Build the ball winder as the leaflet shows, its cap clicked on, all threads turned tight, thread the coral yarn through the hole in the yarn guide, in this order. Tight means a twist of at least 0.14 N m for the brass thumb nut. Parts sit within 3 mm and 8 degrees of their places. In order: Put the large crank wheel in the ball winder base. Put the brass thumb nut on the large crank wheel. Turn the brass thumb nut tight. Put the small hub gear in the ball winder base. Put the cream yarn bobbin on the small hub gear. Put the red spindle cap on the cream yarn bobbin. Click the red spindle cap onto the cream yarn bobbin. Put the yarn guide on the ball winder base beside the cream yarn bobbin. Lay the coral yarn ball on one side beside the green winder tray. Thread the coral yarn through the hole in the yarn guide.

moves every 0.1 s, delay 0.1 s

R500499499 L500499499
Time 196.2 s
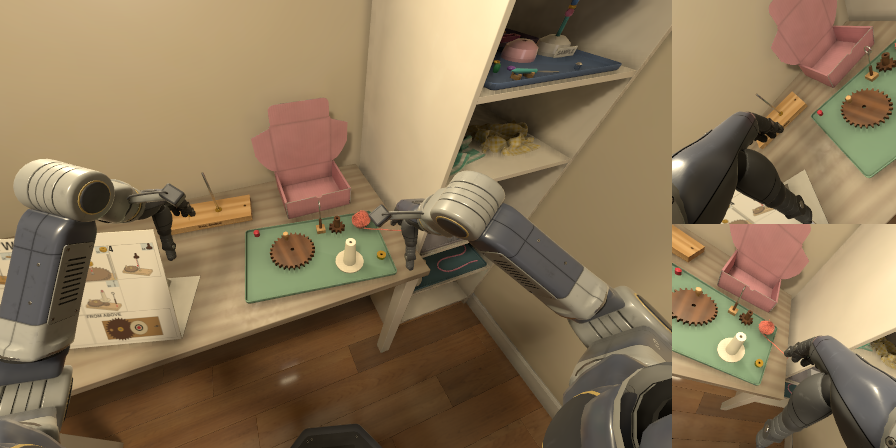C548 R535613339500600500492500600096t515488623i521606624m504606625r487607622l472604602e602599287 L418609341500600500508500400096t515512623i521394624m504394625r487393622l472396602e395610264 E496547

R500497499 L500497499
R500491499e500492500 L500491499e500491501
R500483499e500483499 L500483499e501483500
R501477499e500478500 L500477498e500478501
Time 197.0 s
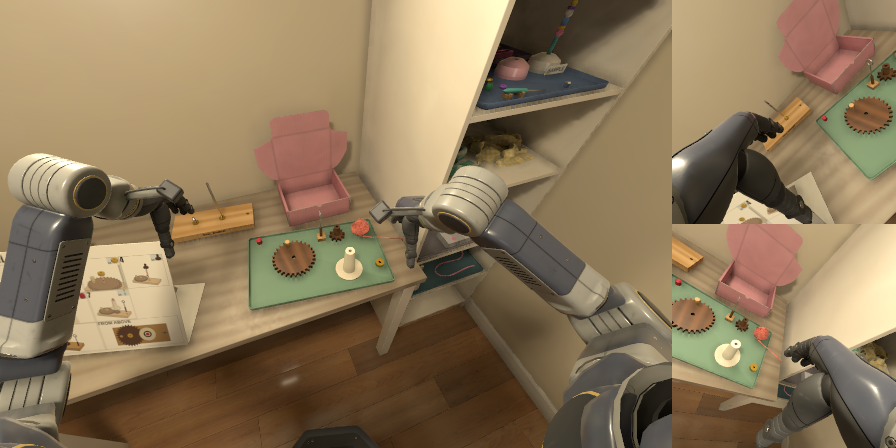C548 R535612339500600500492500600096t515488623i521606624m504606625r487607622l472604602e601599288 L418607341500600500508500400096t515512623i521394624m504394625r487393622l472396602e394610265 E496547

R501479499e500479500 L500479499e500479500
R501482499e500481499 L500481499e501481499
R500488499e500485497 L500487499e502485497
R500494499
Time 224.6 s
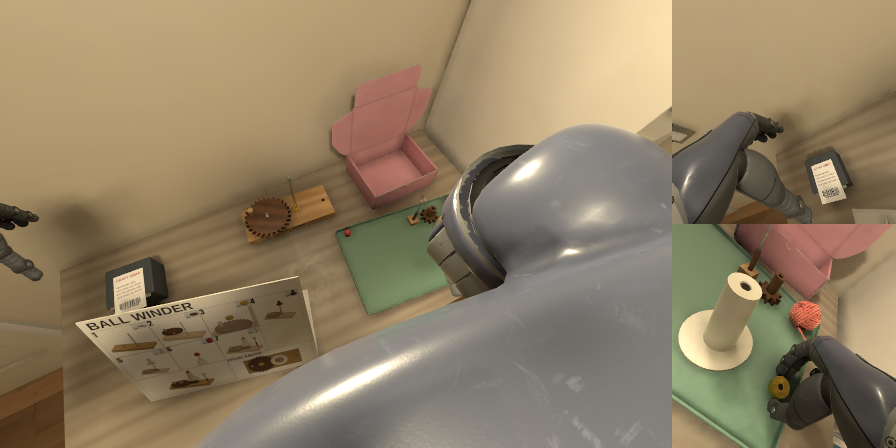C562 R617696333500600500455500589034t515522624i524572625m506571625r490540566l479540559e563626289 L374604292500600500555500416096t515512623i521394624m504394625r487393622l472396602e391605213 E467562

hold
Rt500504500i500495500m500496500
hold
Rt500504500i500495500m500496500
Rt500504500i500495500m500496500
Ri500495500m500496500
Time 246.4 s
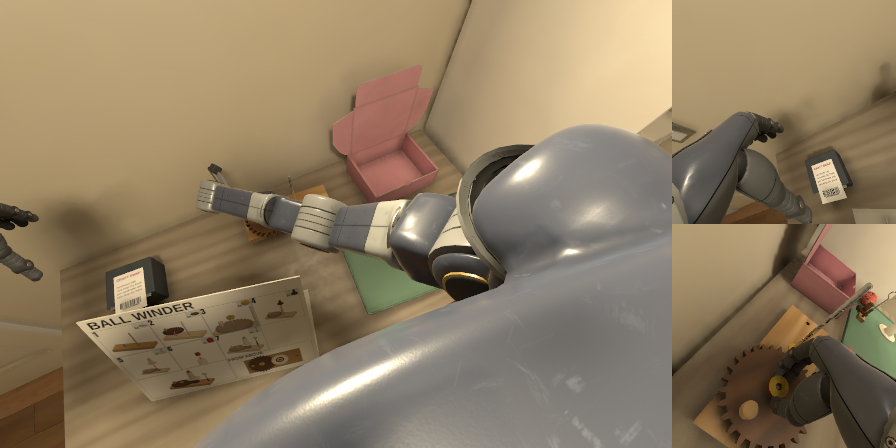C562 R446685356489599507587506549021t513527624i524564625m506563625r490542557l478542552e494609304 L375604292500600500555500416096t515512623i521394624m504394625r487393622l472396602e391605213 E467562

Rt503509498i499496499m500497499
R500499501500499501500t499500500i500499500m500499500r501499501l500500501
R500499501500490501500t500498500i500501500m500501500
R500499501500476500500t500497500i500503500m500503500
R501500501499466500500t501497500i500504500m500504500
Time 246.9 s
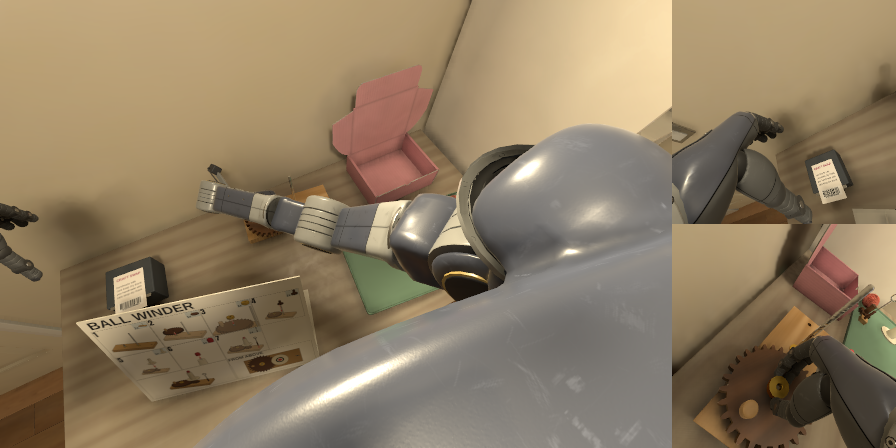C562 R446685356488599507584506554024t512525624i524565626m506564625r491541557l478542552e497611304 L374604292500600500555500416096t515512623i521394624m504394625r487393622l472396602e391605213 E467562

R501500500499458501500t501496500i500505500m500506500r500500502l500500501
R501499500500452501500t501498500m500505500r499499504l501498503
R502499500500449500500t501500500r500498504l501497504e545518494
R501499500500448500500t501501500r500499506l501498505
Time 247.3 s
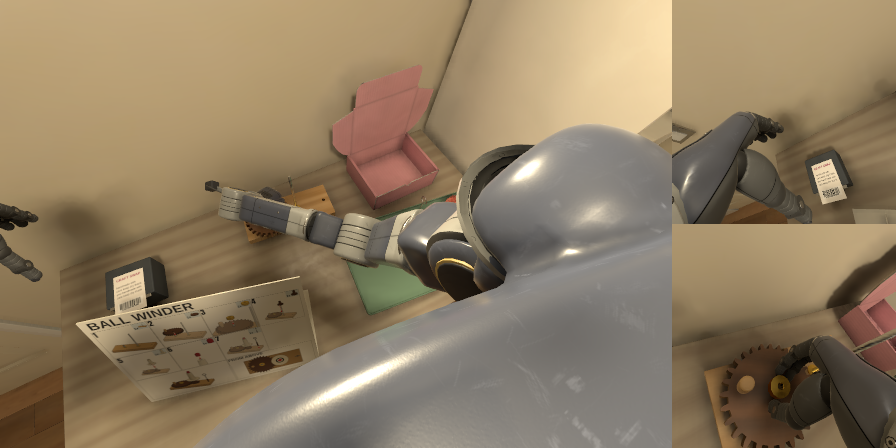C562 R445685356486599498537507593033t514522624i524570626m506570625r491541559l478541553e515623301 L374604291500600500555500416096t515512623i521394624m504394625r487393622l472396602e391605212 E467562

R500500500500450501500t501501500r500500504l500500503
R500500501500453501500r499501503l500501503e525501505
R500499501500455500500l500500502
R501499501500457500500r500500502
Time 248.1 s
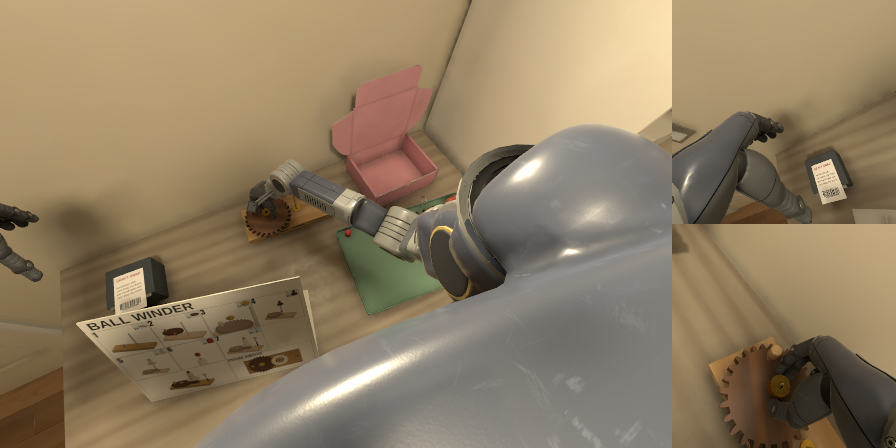C562 R445685356498599487420507559033t515523624i524571626m506571625r490540566l478539559e533624306 L374604291500600500555500416096t515512623i521394624m504394625r487393622l472396602e391605212 E467562

hold
R501500499
hold
R501500499
R501500499
hold
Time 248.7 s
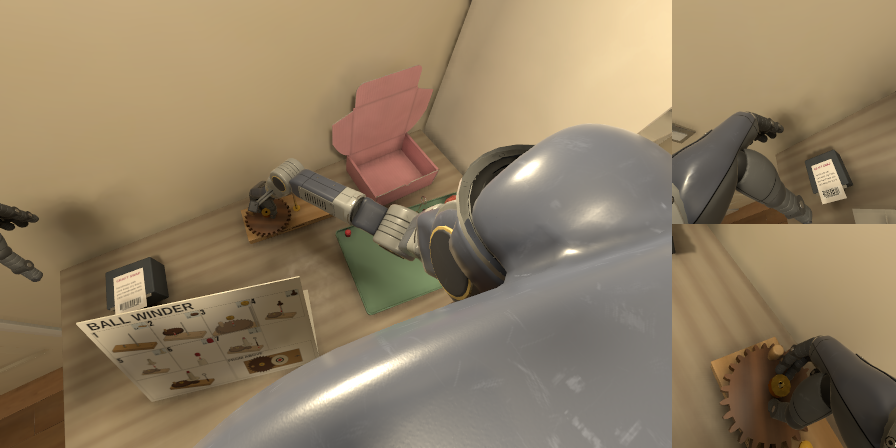C562 R445685356499599486419507558033t515523624i524571626m506571625r490540566l478539559e533623307 L374604291500600500555500416096t515512623i521394624m504394625r487393622l472396602e391605212 E467562

R501500499
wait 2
R501499500t500505500i500494500m500495500
R502499501
R502499501500501500500t500505500i500494500m500495500
Rt500504500i499499500m500494500
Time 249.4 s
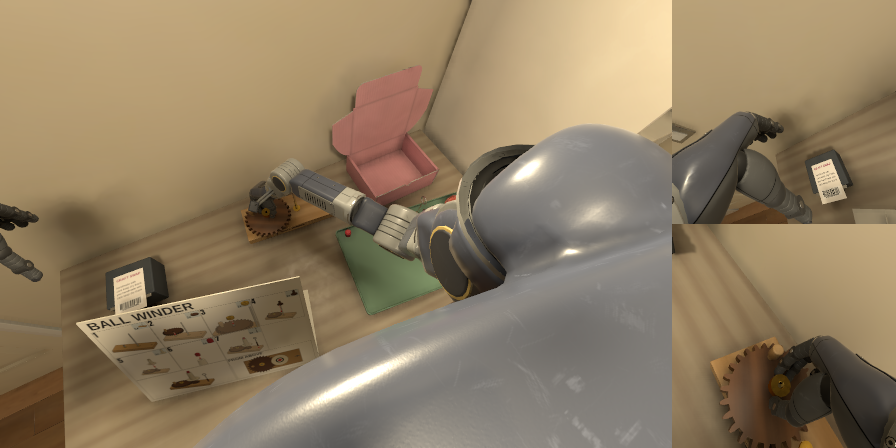C562 R445685356499599486419507558026t515527624i524567626m506567626r490540566l478539559e533623307 L374604291500600500555500416096t515512623i521394624m504394625r487393622l472396602e391605212 E467562

R501500499500501500500t500501499i499497499m500499499
R502500499500504500500t501507498i499494498m500497498r500500499l501500499
R502499499500518500500t502513496i499491497m500494497r500500497l501500497
R501499499500533500500i499491498e488512474
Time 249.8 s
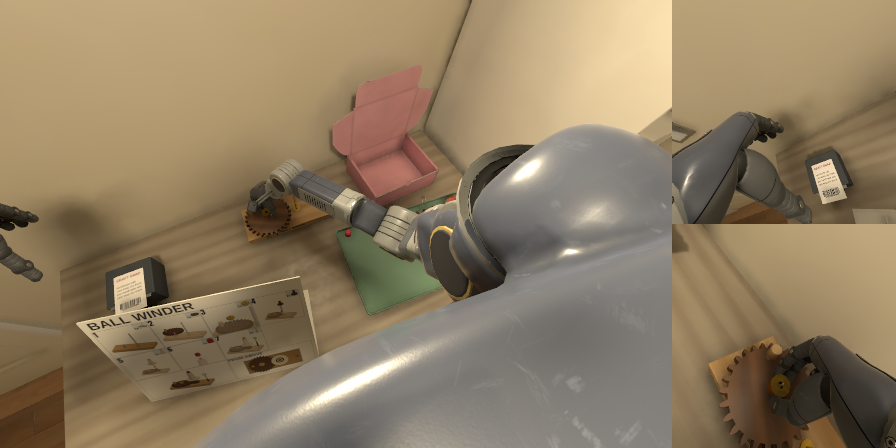C562 R446685356498599486424507564023t515528624i524567626m506566625r490540565l479539559e533624306 L374604291500600500555500416096t515512623i521394624m504394625r487393622l472396602e391605212 E467562

R502499498500542501500r500500497e479513466
R502499498500547500500t502515496m500494498r500500497l501501498e474508471
R502500498500549499500t502516495i498490497m499493497l501501498
R502499498501551499500r500500497l500501498
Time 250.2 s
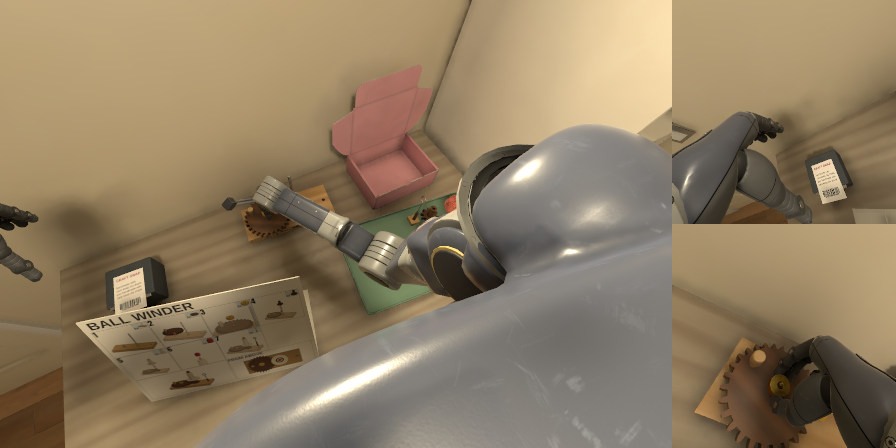C562 R446685356490599490478508597022t514529624i525566626m507565625r490540562l479540556e526628294 L374604291500600500555500416096t515512623i521394624m504394625r487393622l472396602e391605213 E467562

R502499499501552500500t503516496r500500497l500500498
R501499499500552500500l500500498
R501499499500549500500
R501499499500543500500t503517495m500495498r500501498l500501498
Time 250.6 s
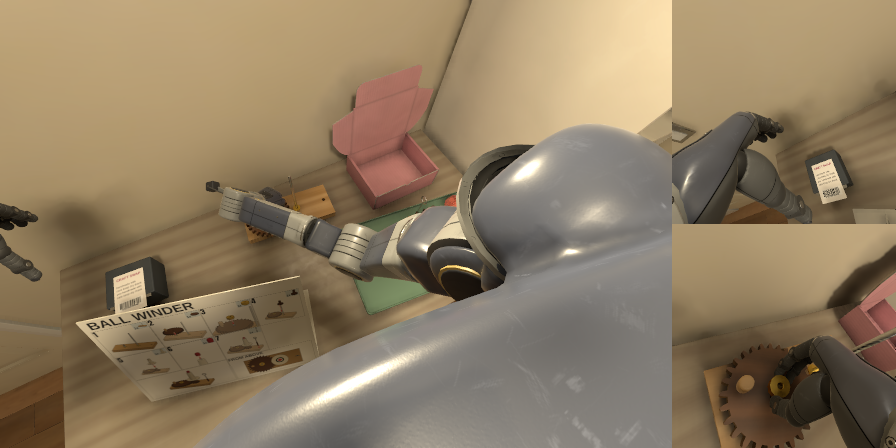C562 R446685356486599500553507584022t514528624i524565625m506564624r490540559l479540553e511623296 L374604292500600500555500416096t515512623i521394624m504394625r487393622l472396602e391605213 E467562

R501499500500538500500
R501499500500528500500
R502499500500513500500i499492498r500501499l500501499
hold
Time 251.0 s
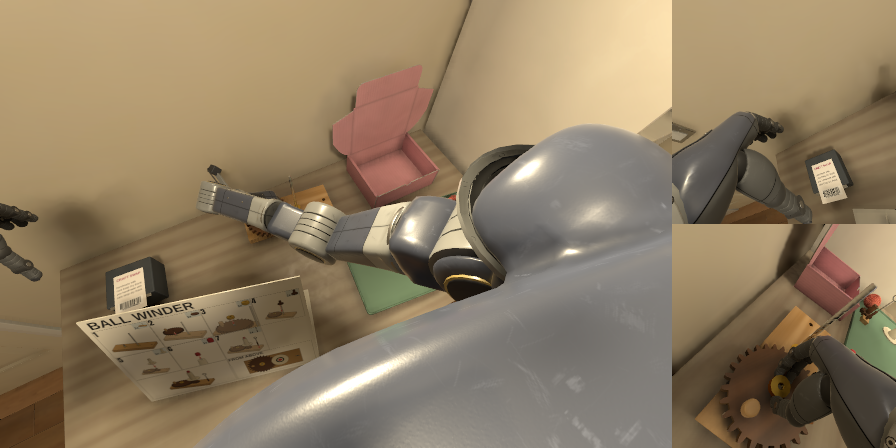C562 R446685356488599508587506550022t513528624i524565625m506564624r490541557l478541551e494611300 L375604292500600500555500416096t515512623i521394624m504394625r487393622l472396602e392605213 E467562

hold
Rr499502499
R502499500t502509498i499496499m500497499r500501500
R501499499t499500500i499500500m499500500r500499500
R501499500499491500500t500498500i500501500m500501500
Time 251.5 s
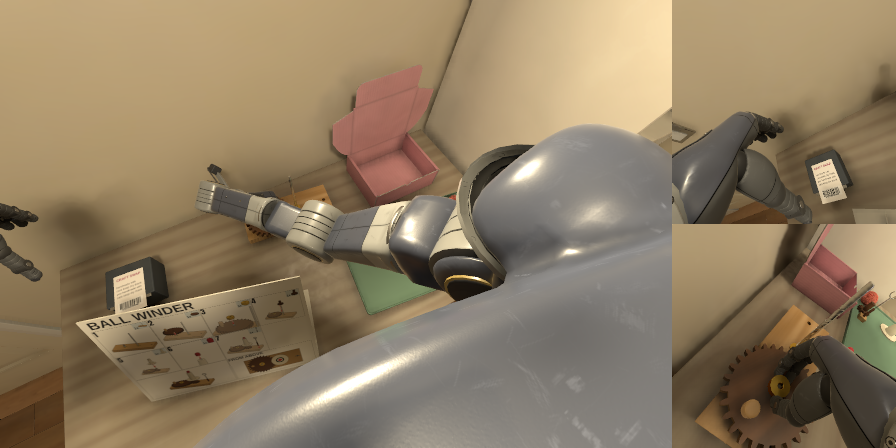C562 R445685355488599508587506549022t514528624i524565626m506565625r490542556l478542551e493610300 L375604292500600500555500416096t515512623i521394624m504394625r487393622l472396602e391605213 E467562

R502499500499476500500t500497500i500502500m500503500r500499500
R502499500500465501500t500496500i500503500m500504500
R502500500500458501500m500503500
R502500500500453500500i500503500r500500502l500499501
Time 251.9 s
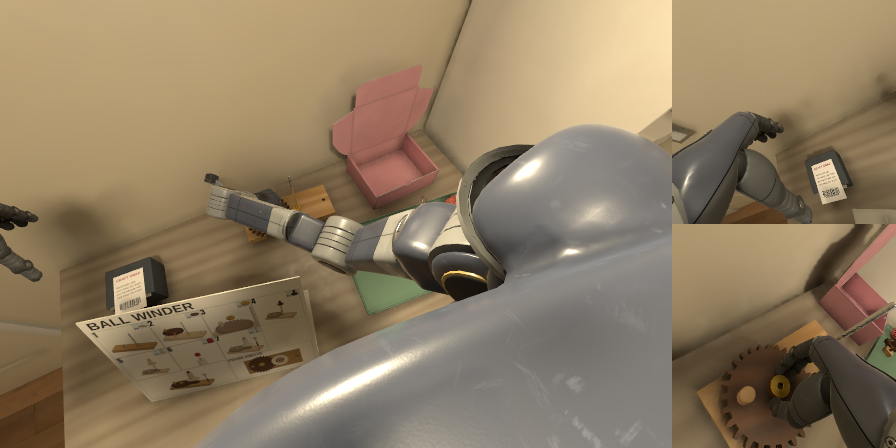C562 R445685355486599502561507579029t513524624i524569626m505568625r490541556l478542551e503619297 L375604291500600500555500416096t515512623i521394624m504394625r487393622l472396602e391605213 E467562

R501499501500450500500t501499500m501501500r500501504l500499503
R500499501500450501500m501501500r500500505l501497504
R501500501500452501500m501501500r500499503l501498505
R501500500500454500500t501500500r500498504l500499503e521503503
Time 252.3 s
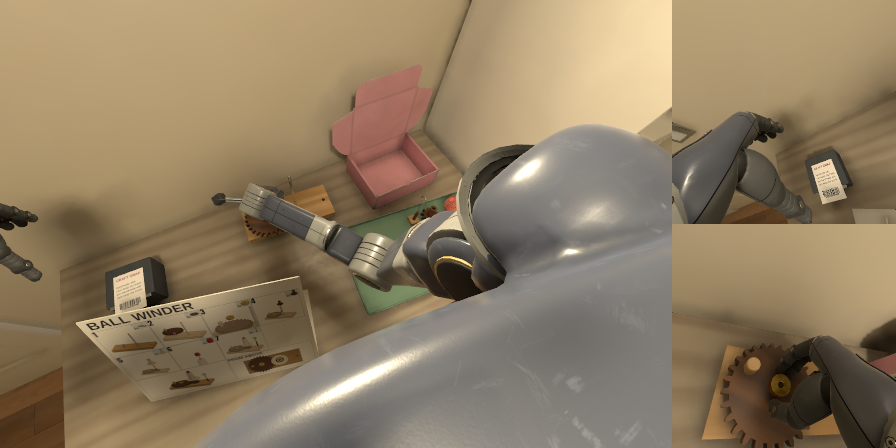C562 R445685355489599491490508599032t514523624i524571626m506570625r490541560l478540554e520628293 L374604291500600500555500416096t515512623i521394624m504394625r487393622l472396602e391605213 E467562

R500499500500456500500r500498503l500500502
R500499501500458501500m500501500r500499503l500500502
R500500501500459501500
R501499501500471500500l501500502
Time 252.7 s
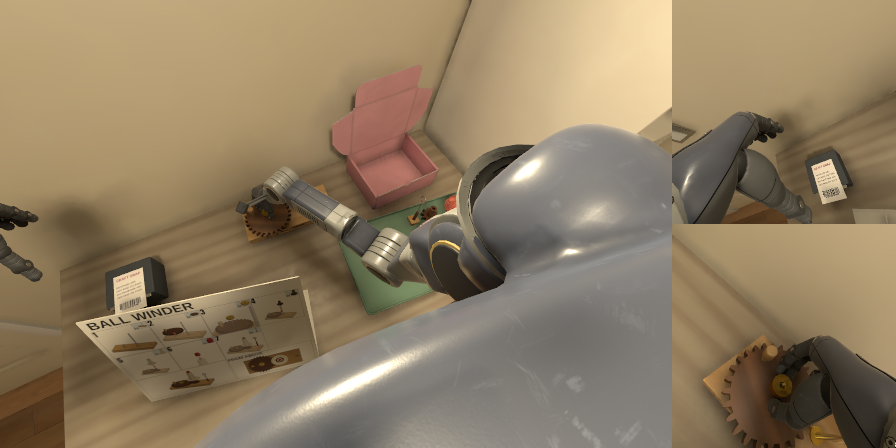C562 R445685355496599486431507572033t515523624i524571626m506571625r490539564l478539557e527628295 L374604292500600500555500416096t515512623i521394624m504394625r487393622l472396602e391605213 E467562

R502499500500488500500r500501501
hold
Rr500501501l500500501
hold
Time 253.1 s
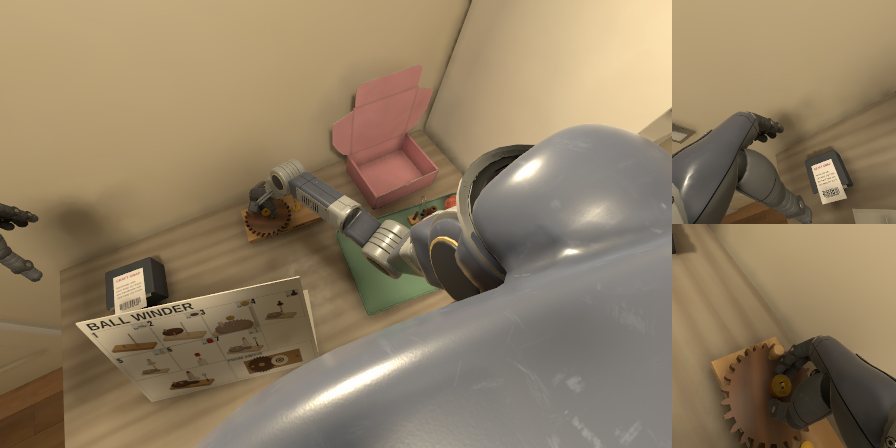C562 R445685356499599486419507558033t515523624i524571626m506571625r491540565l479539559e528627299 L374604291500600500555500416096t515512623i521394624m504394625r487393622l472396602e391605212 E467562

hold
R501500501t500504500i499493499m500496500
R502500502
Ri500494500m500496501
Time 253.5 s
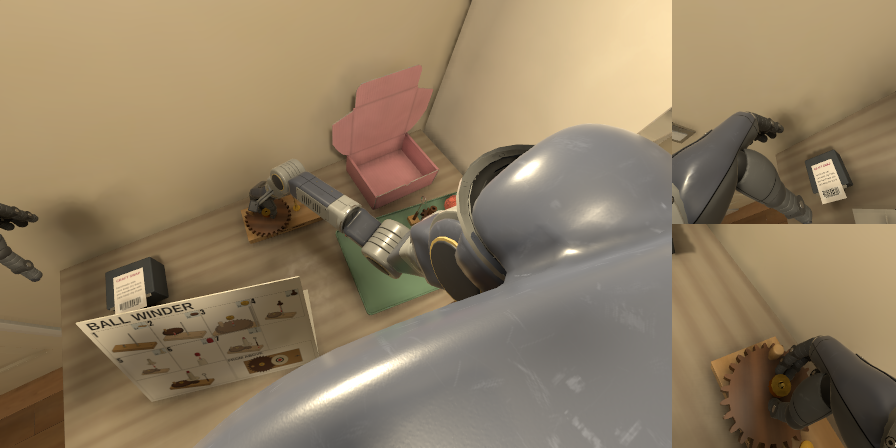C562 R445685356499599486419507558029t515525624i524568625m506569625r491540566l479539560e528627299 L374604291500600500555500416096t515512623i521394624m504394625r487393622l472396602e391605213 E467562

R502499500500501500500t500503500i500501500m500496500
Rt500503500i500501500m500495500
R501499499500504500500t500499501m500495500
R501499499500521500500t501504499i499494499m500497499e493505484
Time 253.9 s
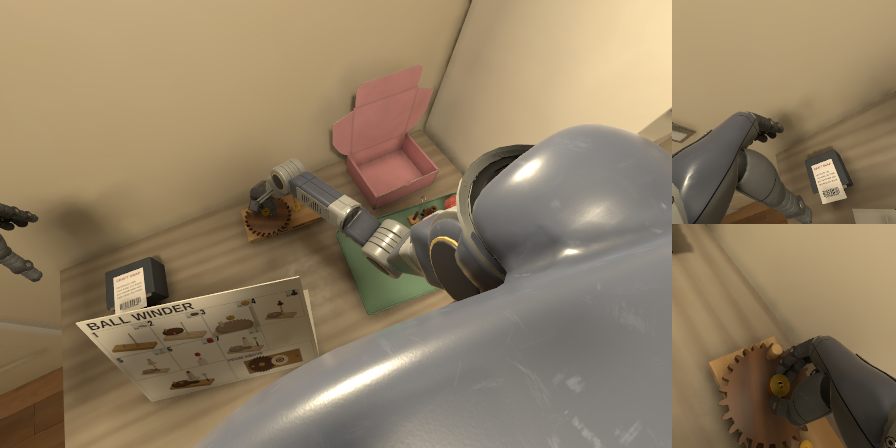C562 R446685356499599486420507560025t515527624i524569626m507566626r491540566l479539560e528627299 L374604291500600500555500416096t515512623i521394624m504394625r487393622l472396602e391605213 E467562

R502500498500538500500t501511497i499491498m499495497r500500497l500500498e486508470
R502500497500546500500t502518494i499489497m499493496l501500497e480506469
R502500498501547500500t502516495i499491498e476501477
R502500498501548499500t503516496i498490498m500493498r500500497l501501497
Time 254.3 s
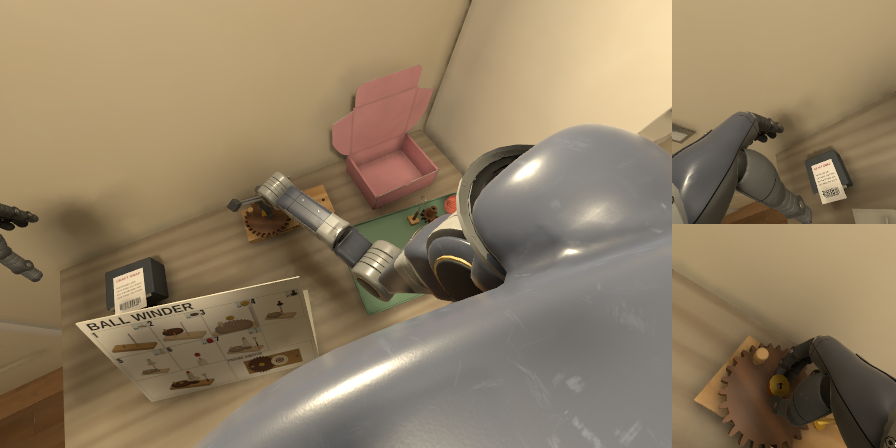C562 R446685356491599488465508593021t513529624i524566625m506564625r491540563l479539557e523629289 L374604291500600500555500416096t515512623i521394624m504394625r487393622l472396602e391605213 E467562

R501499498500549499500t504516496
R501500499500550500500i498490497r499500497l500500498
R500500499501552500500r499500497l500500498
R500499499501549499500
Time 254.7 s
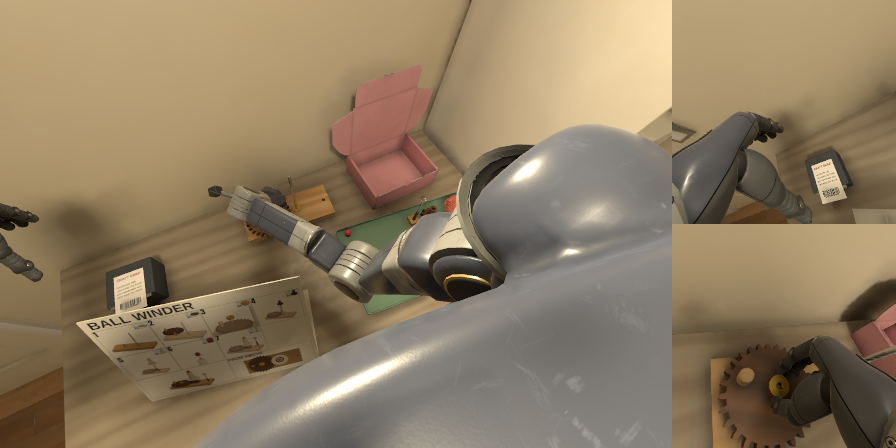C562 R446686356486599498538508592021t513528624i524564625m506562625r490540560l479540555e511626288 L374604292500600500555500416096t515512623i521394624m504394625r487393622l472396602e391605213 E467562

R500499499500542499500t505517495r500501497l500501498
R500500500500537500500
R500499501500527500500
R501499501500512500500t506517495m500495498r500501499l500501499
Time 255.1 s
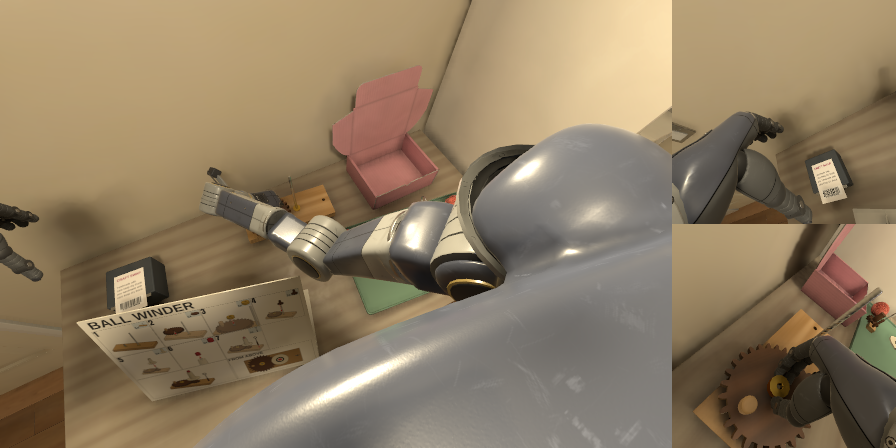C562 R446686356488599507584507554021t512528624i524564625m506563625r490541557l478541552e493614295 L374604292500600500555500416096t515512623i521394624m504394625r487393622l472396602e391605213 E467562

hold
hold
R501499500t505512497i499494499m500497499
R500499500500497500500t501503500i500498500m500499500
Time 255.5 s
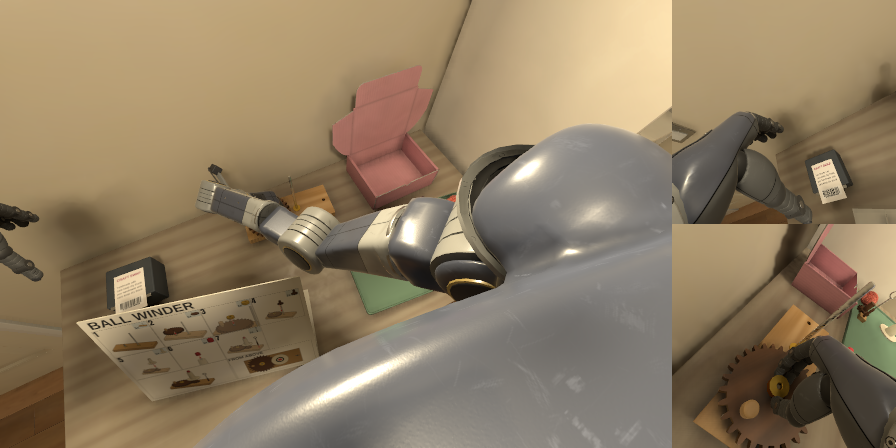C562 R446686356489599507587507549021t513528624i524564625m506563625r490541557l478541552e490610297 L374604292500600500555500416096t515512623i521394624m504394625r487393622l472396602e391605213 E467562

R500499500500484500500t499499500i500501500m500501500
R501499501500471501500t499497500i500502500m500502500
R501499501500463501500t500497500i500503500m500503500
R501500501500456501500t500496500i500503500m500504500
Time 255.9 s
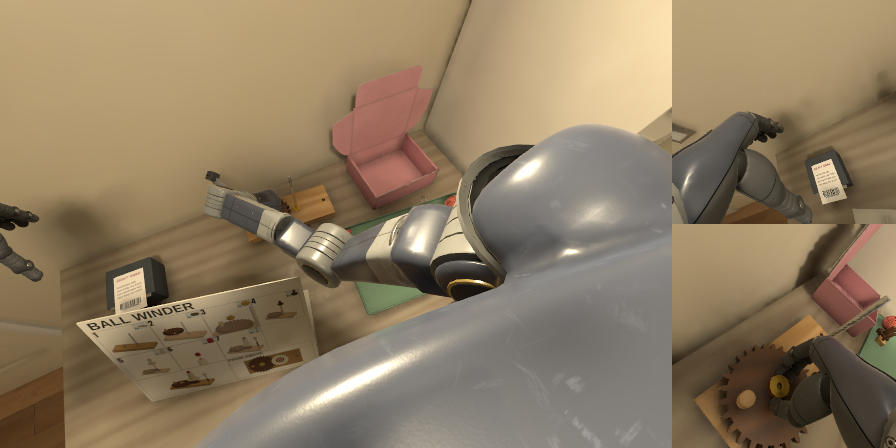C562 R445686355487599503568507573026t512525624i524567626m505565625r490541557l478541552e497617292 L374604292500600500555500416096t515512623i521394624m504394625r487393622l472396602e391605213 E467562

R501500500500451500500t500498500
R501499500500449500500m500503500r500499502l500499501
R501499501500450500500t501500500i500501500l500500502
R501499501500452501500t502500500l500500503e528507507
